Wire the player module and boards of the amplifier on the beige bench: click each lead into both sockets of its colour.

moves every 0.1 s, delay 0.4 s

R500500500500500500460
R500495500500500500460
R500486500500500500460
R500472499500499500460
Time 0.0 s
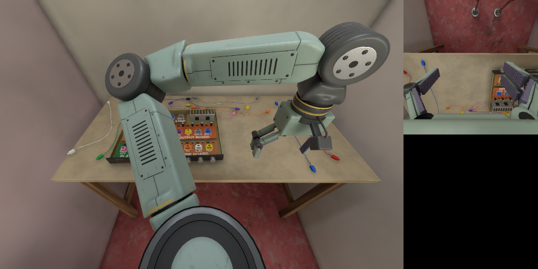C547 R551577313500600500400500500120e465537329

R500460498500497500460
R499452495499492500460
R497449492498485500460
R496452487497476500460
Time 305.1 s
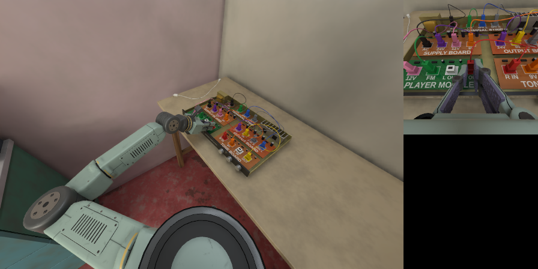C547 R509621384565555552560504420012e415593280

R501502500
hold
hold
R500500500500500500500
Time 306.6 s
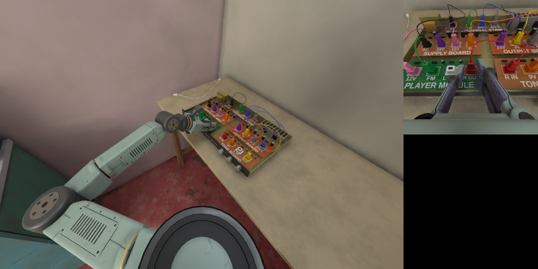C547 R509620384566555552560504420030e415592279

R494472496494500507500
R494464500495501507500
R492461508494504508500
R488461516491507511500
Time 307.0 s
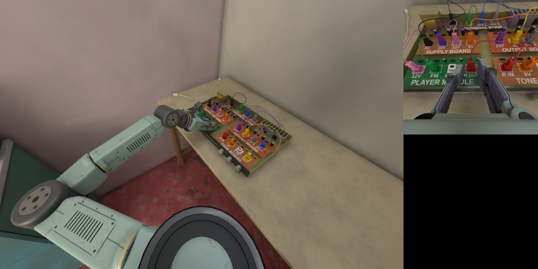C547 R507617382561562549560504420030e414586280

R482470526488512517500
R478478534486516523500
R475488540486518528500
R472494543487520532500
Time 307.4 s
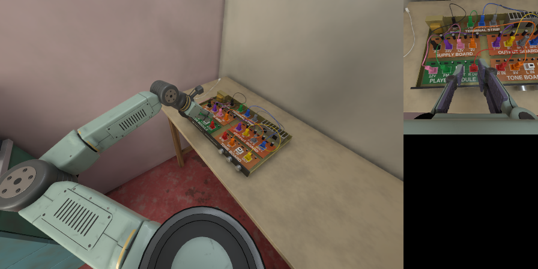C547 R503601383555573541556504417030e415571286

R471499543489520535500
R472500541492520535500
R476500534495516532500
R480500527498513527500
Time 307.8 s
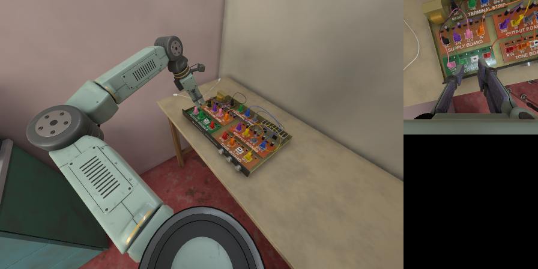C547 R494593398532594513534502406030e429553307

R485501519500509519500
R490502512501506512500
hold
R498502502
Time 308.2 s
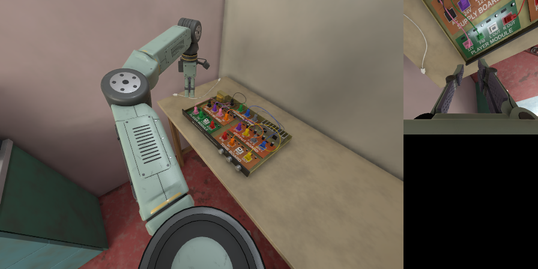C547 R483592413489599499508500400030e457544328

hold
hold
hold
hold
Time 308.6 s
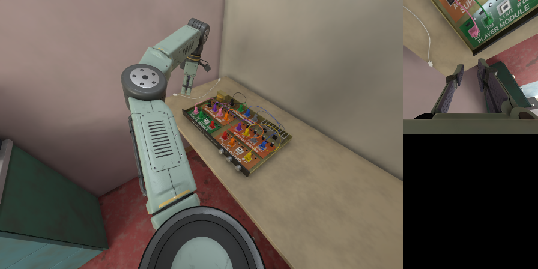C547 R480593417475597501500501400030e466543332

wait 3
B503502500
B513505500
B528510500
B542515500
B551519499
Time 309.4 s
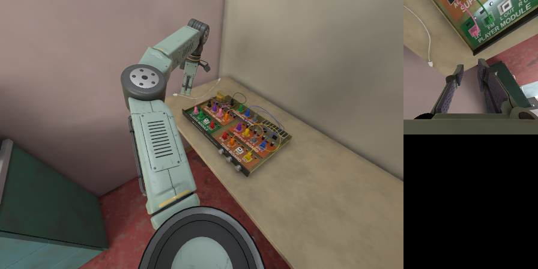C547 R480593417475597501501501400030e466543332

B556521499
B555521500
B549519500
B541516500
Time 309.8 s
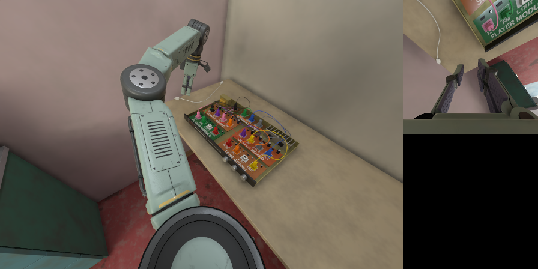C547 R480593417474597501501501400030e466543329

B528510500
B513504500
hold
hold
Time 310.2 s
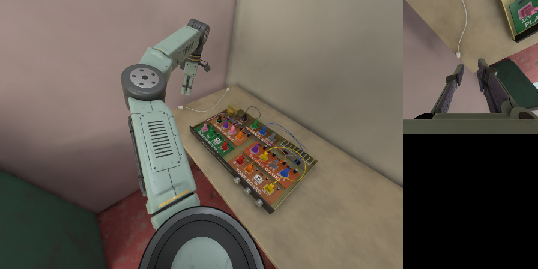C547 R480593417475597501501501400030e467543329

hold
hold
hold
R500500500
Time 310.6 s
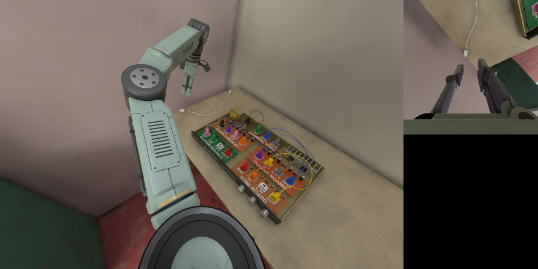C547 R480593417475597501501501400030e466544332

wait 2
R497500502500501503500
R494501505500503507500
R488511510500505512500
R484522514500507517500
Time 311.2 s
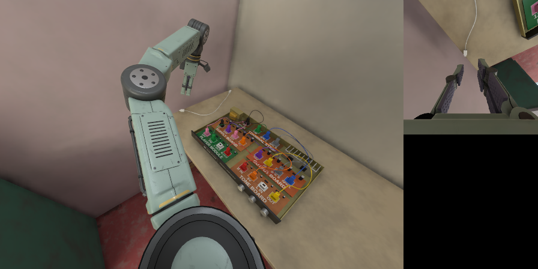C547 R480593417475597501501501400030e466544332

R484534514500507517500
R486539511501506515500
R490541507501504510500
R495539503
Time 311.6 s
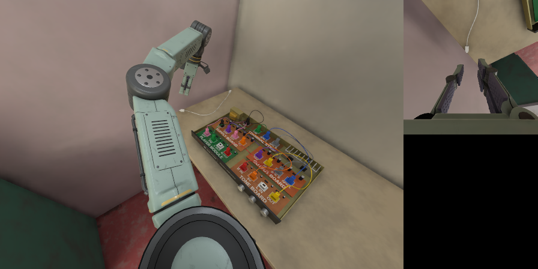C547 R477594420465594502496501400030e468544333

R499531501500501501500
R500520500
R501509500
R500503500
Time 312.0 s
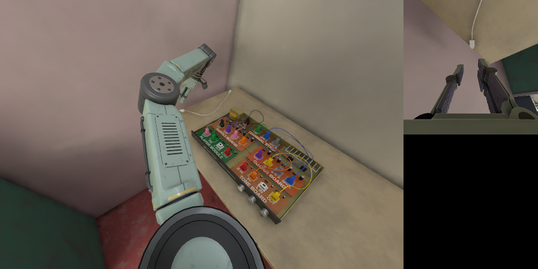C547 R471610424447585506488500401030e471551336

hold
hold
R500501500500499496500
R500502499499498491500
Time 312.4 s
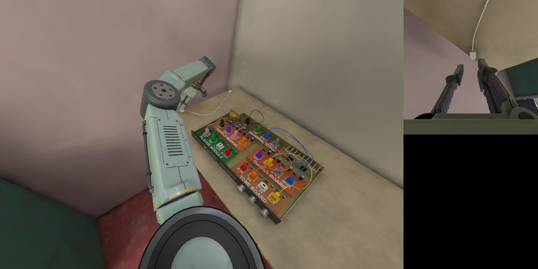C547 R471619424446584506487499401030e471556337

R499503498498498486500
R499505498498497482500
R500506499498497481500
R499507499498497482500
R500507499499498488500
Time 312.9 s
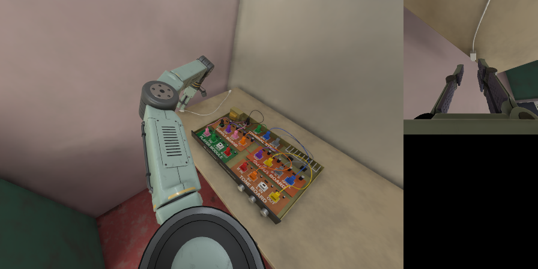C547 R471620424451587505489500401030e469556337

R499507499499499494500
R500505500
R501504500500500500470
hold
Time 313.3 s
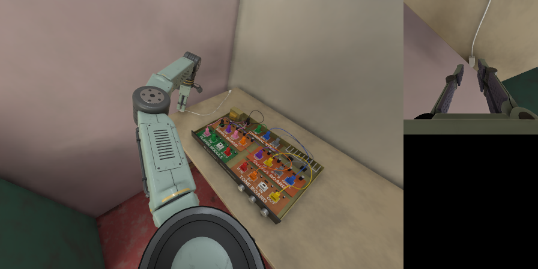C547 R471622424475597501492499400030e464559335

hold
hold
hold
hold
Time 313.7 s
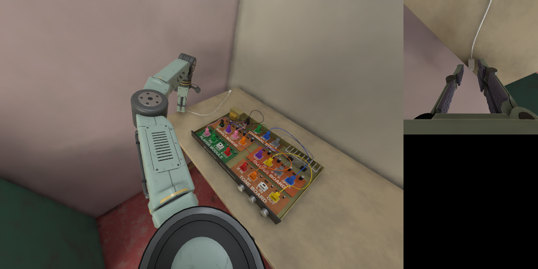C547 R471625424480598500493499400030e463561335

hold
hold
hold
hold
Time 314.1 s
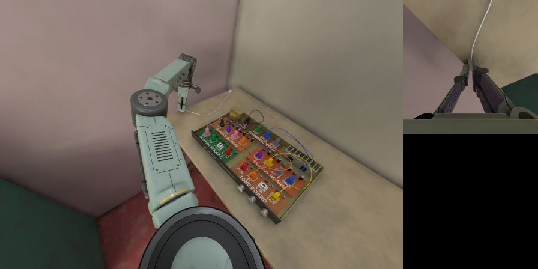C547 R471625423480598500493499400002e463561335

R500499500
R500498500500500500526
R500498500
hold
